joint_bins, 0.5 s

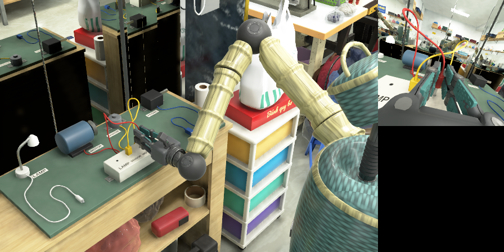R joints 121 28 50 129 20 105 126, 749 -125 115, 94 -34 0, -34 -94 0, 14. Torso joints 449. Base. Camera 95 990 1059, 32 -75 -58, -92 -40 1

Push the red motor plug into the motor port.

126 127 127 128 126 130 129 0 128 128 128 128
